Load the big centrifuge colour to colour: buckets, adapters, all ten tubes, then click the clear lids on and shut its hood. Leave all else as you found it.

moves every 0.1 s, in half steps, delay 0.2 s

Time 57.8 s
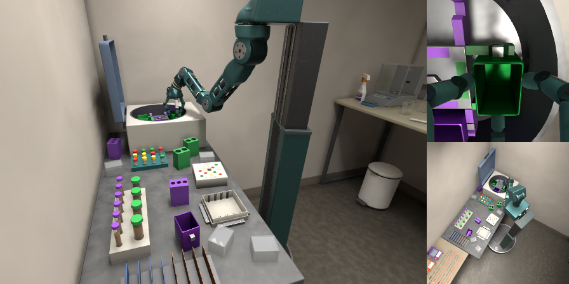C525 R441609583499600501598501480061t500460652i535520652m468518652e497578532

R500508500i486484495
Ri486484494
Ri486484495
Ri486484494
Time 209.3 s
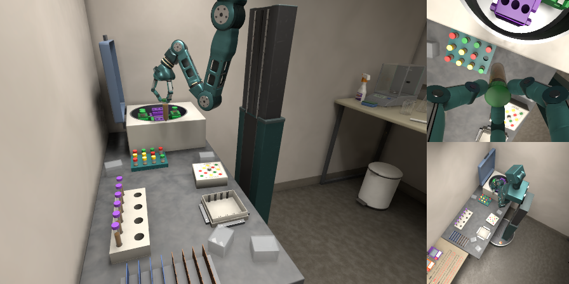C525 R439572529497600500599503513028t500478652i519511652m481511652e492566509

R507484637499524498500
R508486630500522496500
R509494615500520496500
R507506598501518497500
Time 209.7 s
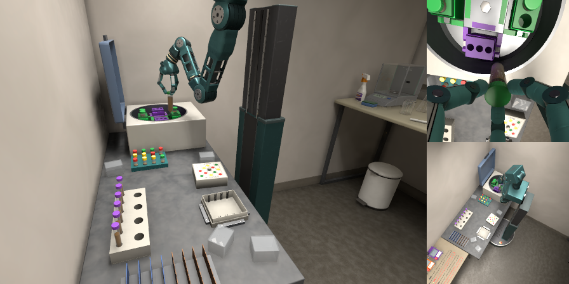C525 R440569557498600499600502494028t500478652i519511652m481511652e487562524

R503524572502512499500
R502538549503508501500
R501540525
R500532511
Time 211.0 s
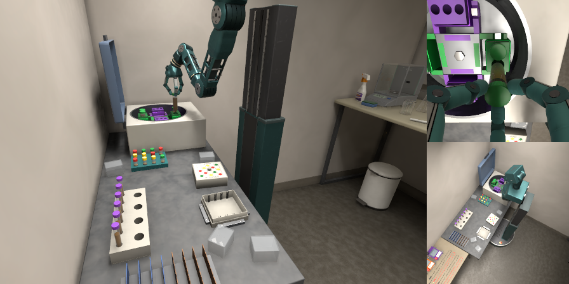C525 R442578581500600500598500480028t500478652i519511652m481511652e488559532

R499528498
R500532500
R500536500
R500540500
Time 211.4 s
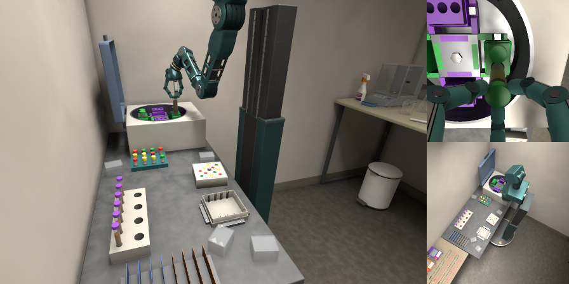C525 R442583581501600500598500480028t500478652i519511652m481511652e489560530

R499546498
R499546498
R500544500
R500538500
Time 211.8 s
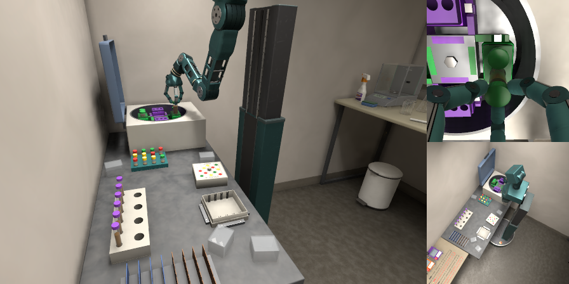C525 R441593581501600500598499480028t500478652i519511652m481511652e491562526

R500530500
R502522499
R500516500
hold
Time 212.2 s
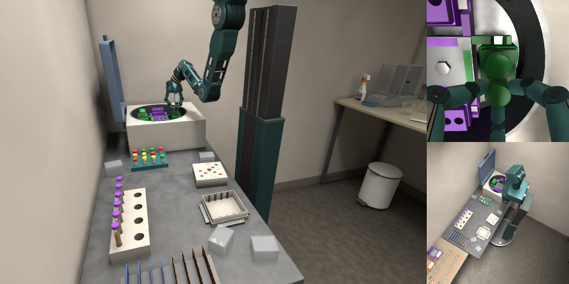C525 R441600581501600500598499480028t500478652i519511652m481511652e492563525

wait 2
R500502500t500505498i492495496m507495497
Rt500502499i497498499m503498499
Rt500499500i501500500m499500500
Rt500499500i501501500m499501500
Rt500498500i502501500m498501500
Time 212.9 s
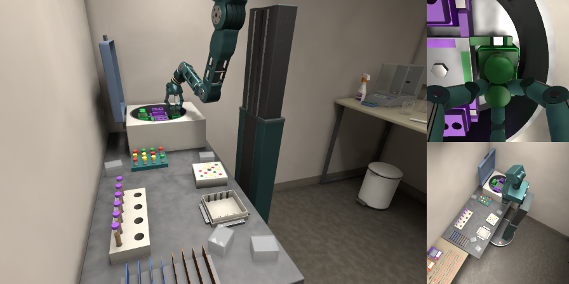C525 R442601581500600501598500480030t500476652i520512652m480511652e493563524

Rt500498500i502501500m498501500
hold
Ri502501500m498501500
R500496500t500499500m498501500
R500486500
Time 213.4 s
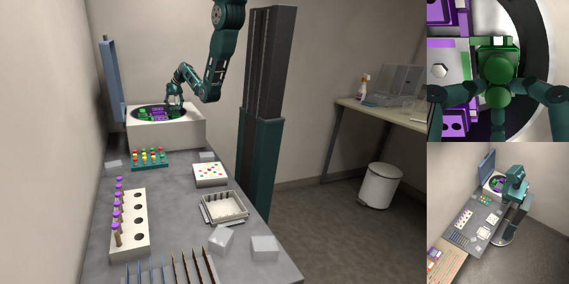C525 R442602581501600501598500480034t500474652i522513652m478513652e493563524

R500474500t500499500
R499456496
R498444490500498500500t500501500i499499500m502499500
R495444472500492500500t500503500i497498500m504498500
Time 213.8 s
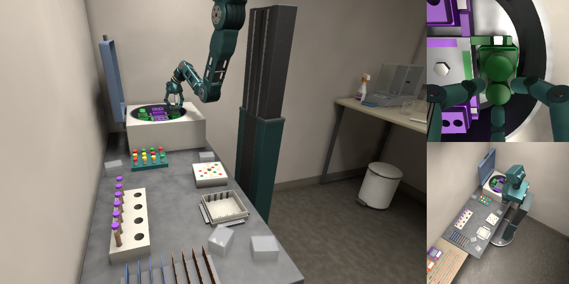C525 R442599581500600501598500480037t500473652i523513652m476514652e492563525

R492454452500488500500
R485470424497484499500t500503500i497498500m503498500
R480484400497478499500t500501500i498499499m503498499
R476496380500472500500t500504499i493496498m507496497
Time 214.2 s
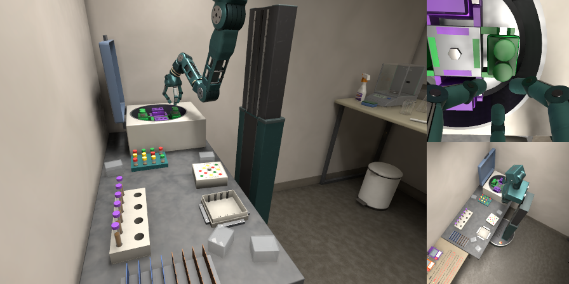C525 R441588576500600501599500484032t500475652i521512652m479512652e491562525

R475504370500470500500t500499500i501500500m501500500
R473508367497470499500t500502499i497499499m503498499
R473510367497470499500t500500501i502501502m497502502
R473512367498470501500t500501500i498499500m501499500
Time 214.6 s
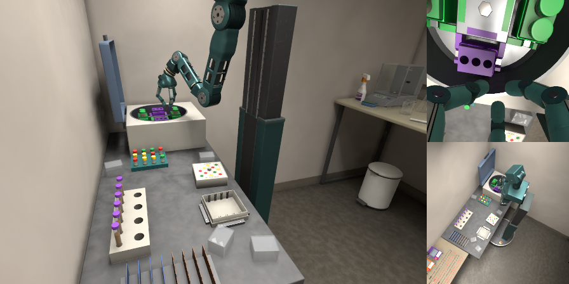C525 R436587552500600501600500503023t500478651i517510651m484509651e493566514

R473514367498470501500t500504499i494497498m505497498
R473514367498470501500t500500501i501501501m498501501
R473514367498470501500
R473512367498470501500
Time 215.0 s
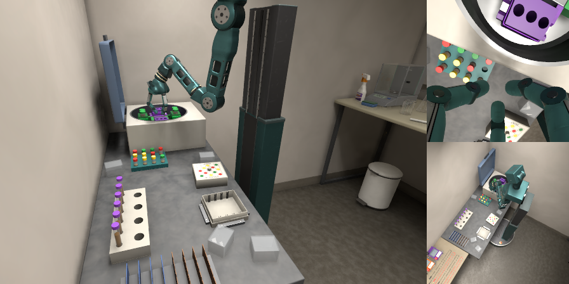C525 R431589525500600501597499524021t500479651i516509651m485509651e497568504

R473514367498468501500t500499500i502501500
R471514367496468501500
R471514367496470501500
R471514365498470501500
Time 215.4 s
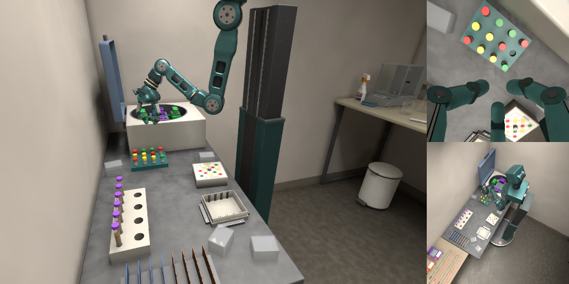C525 R426592497500600501589499545026t500478653i519511653m481511653e498568499

R471514365498470501500
R471516365498470501500
R471516365498470501500
R469520368498470501500
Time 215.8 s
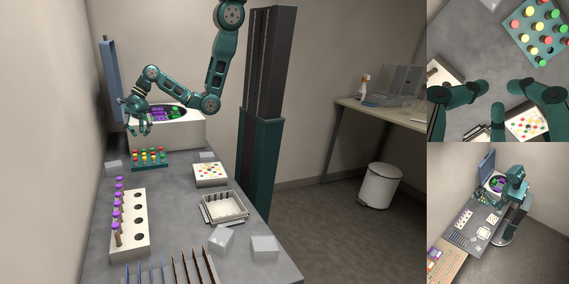C525 R421595469500600501577499563027t500478652i519511652m481511653e492567494

R471524372496470501500
R475532387496474501500
R479540407498480501500
R484548438498486501500
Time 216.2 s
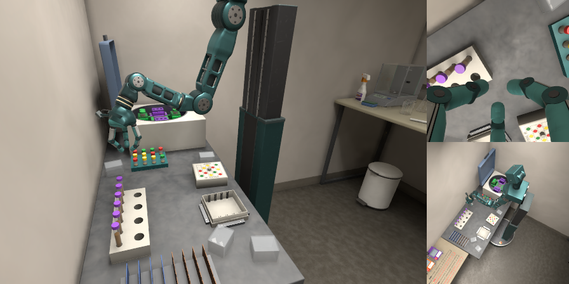C525 R416599442500600501562499579027t500478652i519511652m481511653e482563484

R489554461498490501500
R493548483
R497534493
R497518499
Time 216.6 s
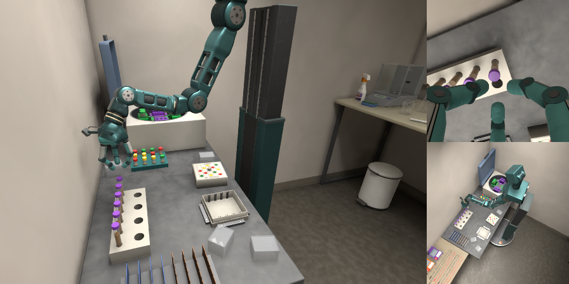C525 R413610427500600501552499585027t500478652i519511652m481511653e477560477

R500508500498500501500
hold
hold
R498506501
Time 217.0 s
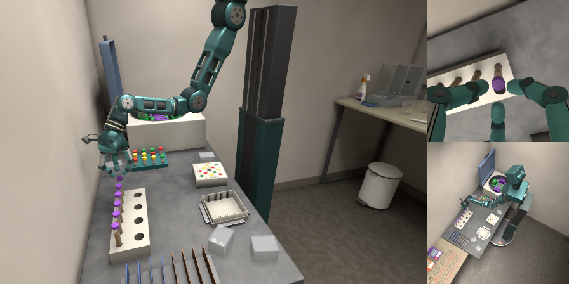C525 R413613427500600500552500586027t500478652i519511652m481511653e477560477

R499514503
R501524502
R500530500
R500528500
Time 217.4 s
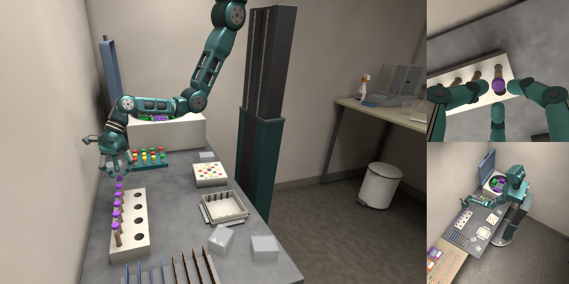C525 R413615427500600500552501586027t500478652i519511652m481511653e478560478

R500520500t500502500i498499500m503498500
R500512500t500505500i496498500m505497500
hold
Rt500505500i496498500m505497500
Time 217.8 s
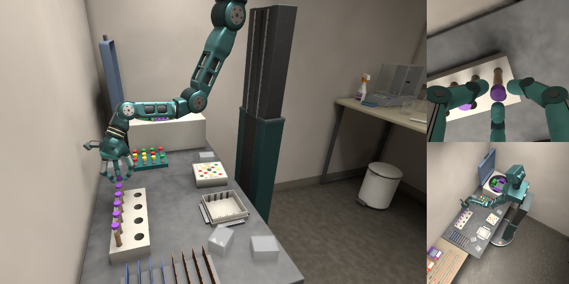C525 R413620427500600500552500586026t500478652i519511652m482511653e477560477

Rt500505500i496498500m505497500
Rt500501499i498499499m503499498
Rt500504498i494497497m506496496
Rt500507496i490494494m510494493
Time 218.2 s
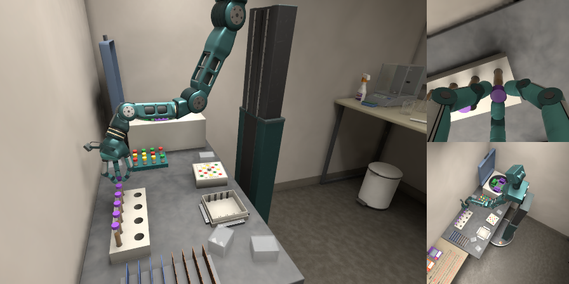C525 R413620427500600500552500586017t500483653i516509653m486508654e477560477

R500498500t500509496i489494494m511494494
R500488500t500508496
R500472500
R500452500
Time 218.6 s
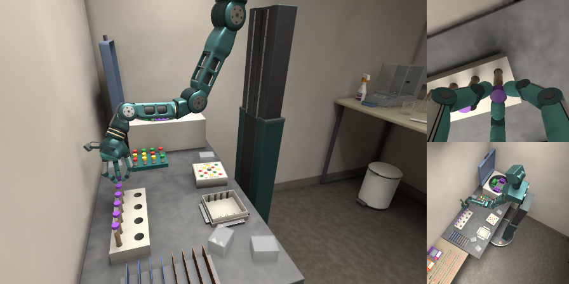C525 R413620427500600500552500586015t500484652i515508652m487507652e478560477

R501436502
R501426508500502500500
R504424520500506500500
R508430542502510499500
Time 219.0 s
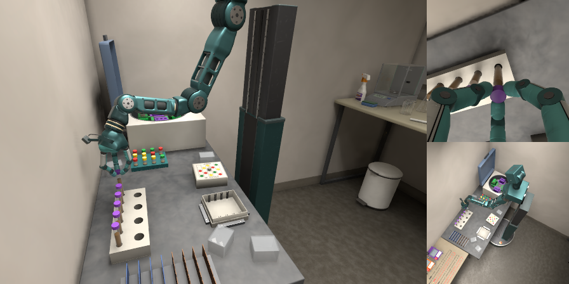C525 R413611427500600499552501586015t500484652i515508652m487507652e477560477

R511438567502516499500
R514446596500522500500
R517450614499526498500
R519458626501530497500
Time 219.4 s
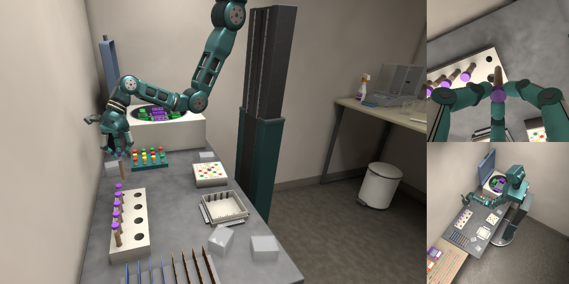C525 R414597435499600500558501582015t500484652i515508652m487507652e479561480

R518462628502530499500
R519464630502530499500
R519464630501532497500
R518466633501532497500
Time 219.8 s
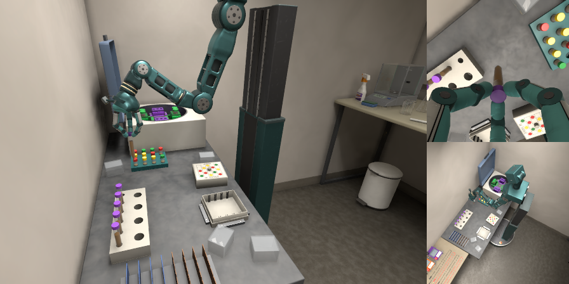C525 R418586463499600499575501567015t500484652i515508652m487507652e485565492

R518468633502532499500
R518468633502530499500
R518466633502530499500
R517466631502530499500
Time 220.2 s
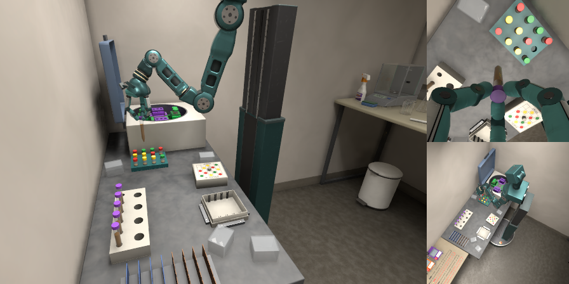C525 R421580487499600499586501550015t500484652i515508652m487507652e487566497

R518468633502532499500
R518470633502532499500
R518472633502530499500
R517476631502530499500
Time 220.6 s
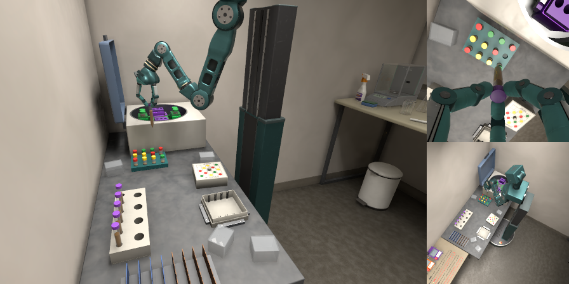C525 R425573514499600499595501530015t500484652i515508652m487507652e484565506

R517482624502528499500
R517490609502524499500
R516500590502520499500
R510516565502514499500
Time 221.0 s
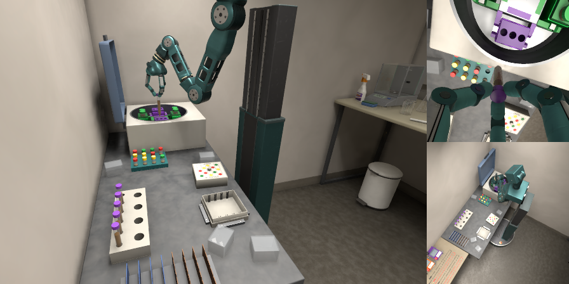C525 R429568544499600499600501507015t500484652i515508652m487507652e481561521

R507532545502510499500
R502536523
R501530508
R501518502
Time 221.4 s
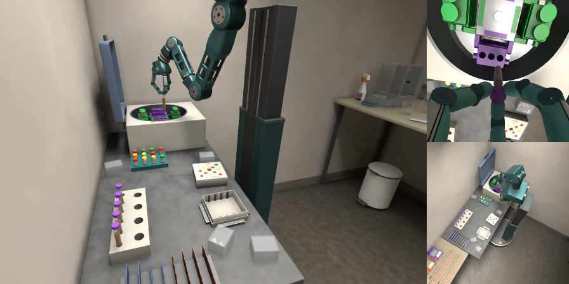C525 R431571556500600500600500498015t500484652i515508652m487507652e482560523

hold
hold
hold
R499508496503500501500
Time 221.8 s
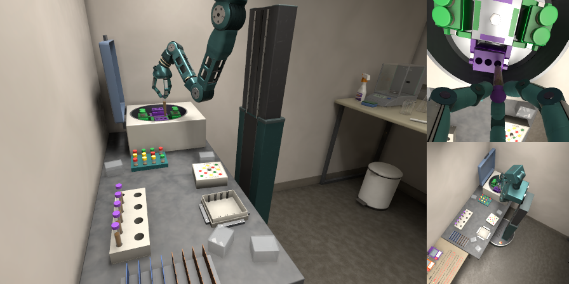C525 R431575557500600500600500497015t500484652i515508652m487507652e484561522

R499514496
R500520496503500501500
R499520498
R500524500
R500528500
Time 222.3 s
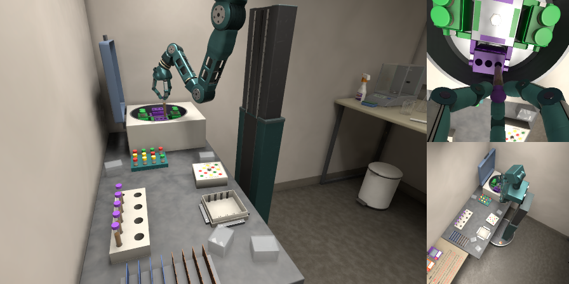C525 R431578556499600501600501497015t500484652i515508652m487507652e486562520

R500534500
R500536500
R500542500
R500546500
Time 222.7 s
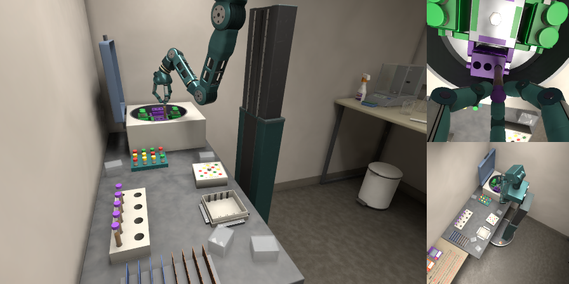C525 R431584556499600502600501497015t500484652i515508652m487507652e488564518

R500548500
R500544500
R500538500
R499530498i490493494m509494495
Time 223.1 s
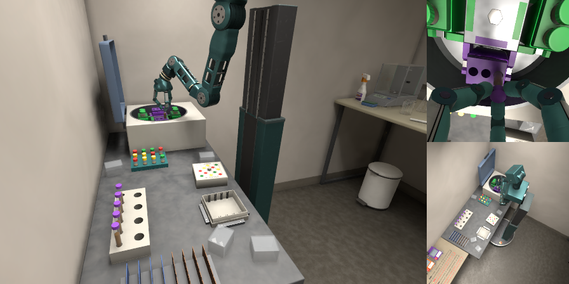C525 R431593557499600502600501497015t500484652i515508652m487507652e492565515

R499522498i490493494
R500516500i490493494
R500508500i491493494
Ri491493495
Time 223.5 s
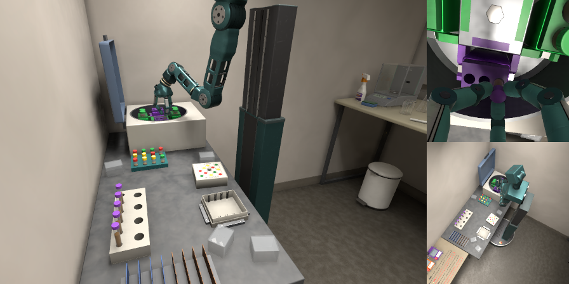C525 R431600556499600502600501497015t500484652i514508652m487507652e494566513

Ri491493495
Ri491493495
Ri491493495
Rt500506498i493495497m507496497
Rt500502499i498498499m502499499
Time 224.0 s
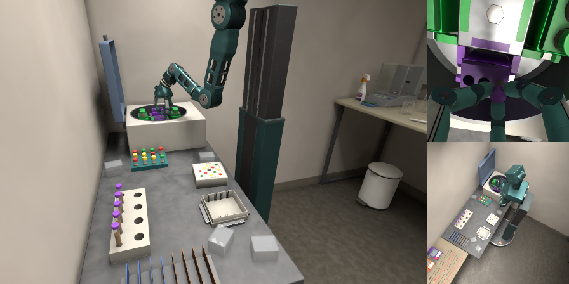C525 R431600556499600502600501497017t500483652i515509652m486508652e494566512

Rt500499500i501500500m499500500
Rt500499500m499501500
Rt500498500i501501500m499501500
Rt500498500i502501500m498501500
Rt500496500i504502500m497502500
Rm496503500
Rt500497500i502501500m496502500
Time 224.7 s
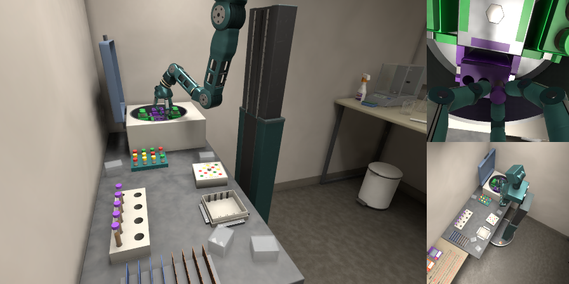C525 R431601556499600502600501497021t500481652i517510652m485509652e494566512

hold
R500498500
R500486500
R500472500
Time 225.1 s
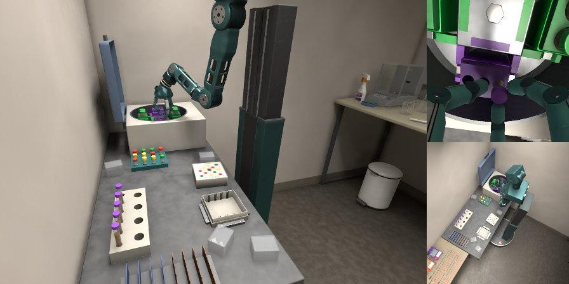C525 R431601556499600502600501497029t500477652i519511652m480511652e494566512

R499456498i501500501
R499446492500498500500t500501500i500500501m501500500
R498446473500494500500t500503499i497498499m504498498
R495456450500490500500t500501500i499499500m501500500
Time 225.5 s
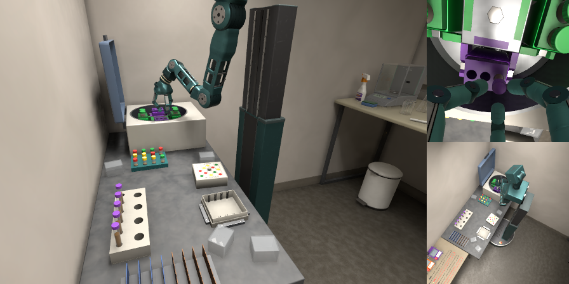C525 R431593556499600502600501498029t500477652i520512653m480511652e492565514

R491472424499484498500
R489484401499480498500
R486496383499476498500
R485504370498472501500
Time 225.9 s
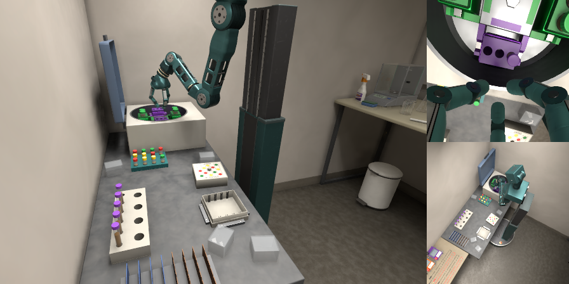C525 R429586541499600502600501508027t500478652i519511652m481511652e491566510

R483510365498470501500
R483514365497472499500
R484514367497472499500
R486514366498470501500
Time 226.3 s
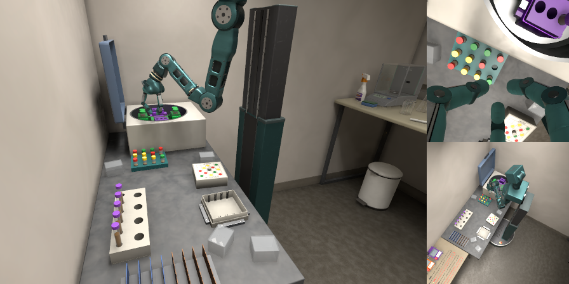C525 R427587517499600502597501526027t500478652i519511652m481511652e495567504

R486516366498470501500
R485516364497472499500
R483514365497472499500
R483516365498470501500
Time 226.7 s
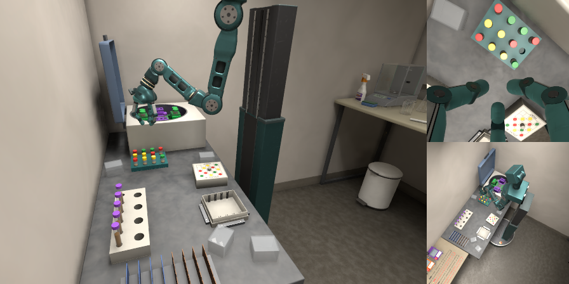C525 R424590486499600502588500547027t500478652i519511652m481511652e495568497

R482516367498470501500
R482516367498472501500
R481516365498472501500
R481518365497472499500
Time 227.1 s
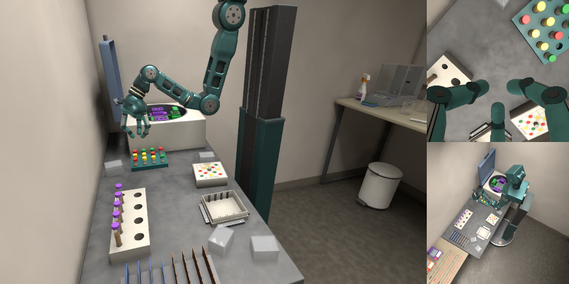C525 R421593462500600502578499563027t500478652i519511652m481511652e491567492

R482522367496472500500
R484528371496472501500
R486534387498476501500
R487540408498480501500
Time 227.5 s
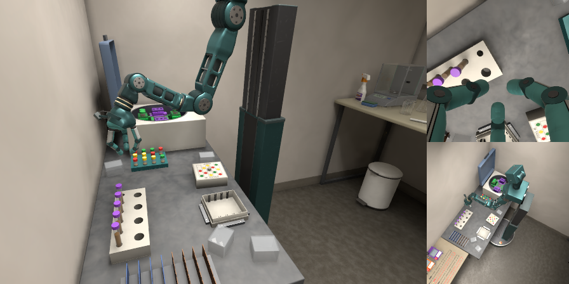C525 R418598434500600501564499577027t500478652i519511652m481511652e483563482

R490548437498486501500
R492554462498492501500
R493548483
R496534495
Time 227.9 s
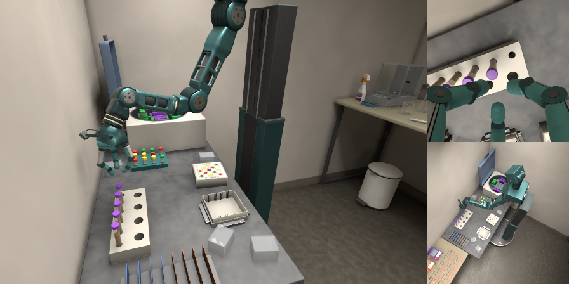C525 R417607417500600501553499585027t500478652i519511652m481511652e477559473

R498518501498500501500
hold
hold
hold
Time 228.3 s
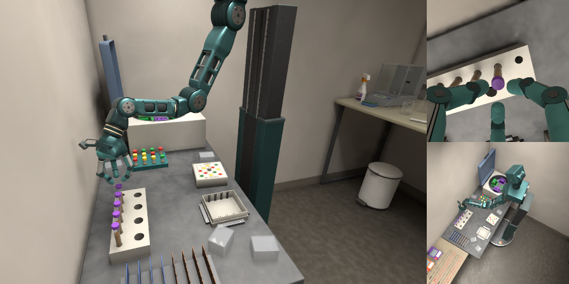C525 R416613415500600500552500585027t500478652i519511652m481511652e477558472

R500508500
R501516502
R503526501
R500532500498498501500
R500530500
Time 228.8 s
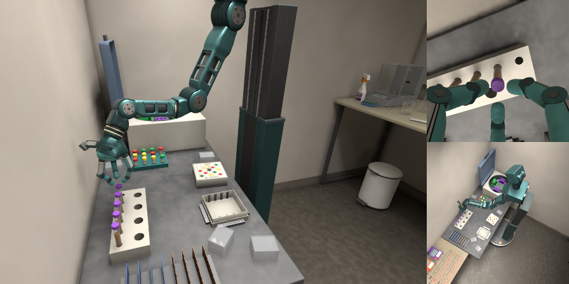C525 R416614416500600500552500585027t500478652i519511652m481511652e477558472

R500522500t500502500i498499500m502499500
R500510500t500504500i496497500m504498500
Rt500504500
Rt500504500i495497500m504498500
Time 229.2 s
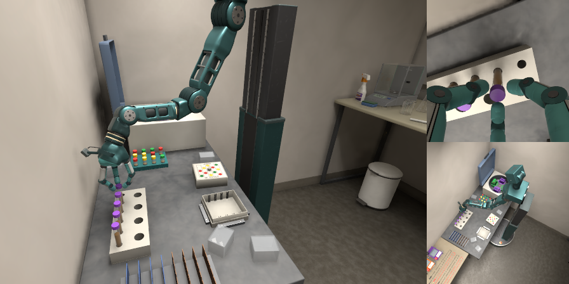C525 R416620416500600499552501586026t500479652i519511653m482511652e477558472

R500500500t500504500i495497500m504498500
Rt500501500i498499499m501499499
Rt500503498i495497497m505497497
Rt500507496i491495494m509495494
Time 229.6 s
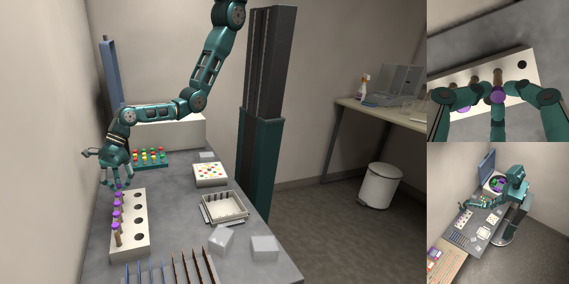C525 R416621416500600499552501586017t500483653i514508653m485509653e477558472

R500498500t500508496i489494494m511494494
R500486500
R500472500m510494495
R500450500
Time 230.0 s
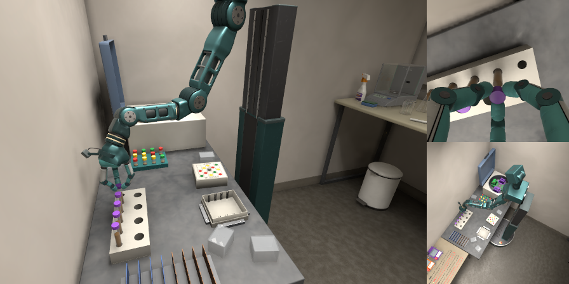C525 R416620416500600499552501586015t500484652i513508652m486508652e477558472

R501434502
R500424511500502500500
R501424523500504500500
R502430549502508499500
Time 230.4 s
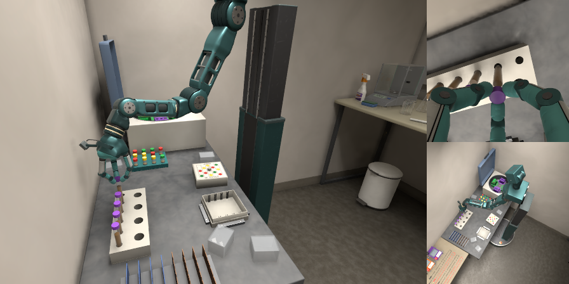C525 R416609416499600499552501586015t500484652i513508652m486508652e477559472

R504438576501512497500
R507448605501516497500
R507454622500518500500
R509460632502520499500
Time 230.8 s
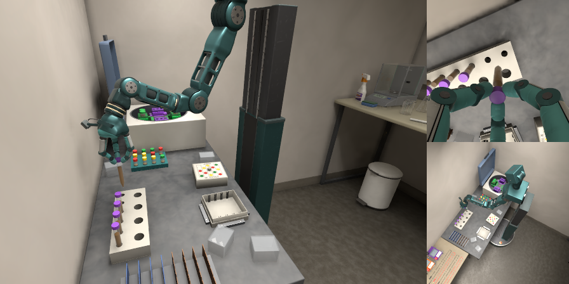C525 R417597425499600499556501583015t500484652i513508652m486508652e478560476

R509462636501522497500
R509464636501522497500
R507468637502520499500
R507468637502520499500
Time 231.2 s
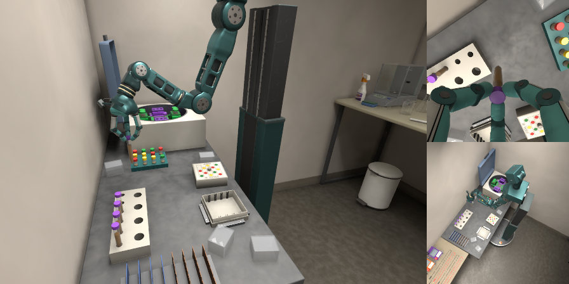C525 R418587455500600499569501572015t500484652i513508652m486508652e483564489

R507468637502522499500
R507468637502522499500
R507470637502520499500
R505470638502520499500
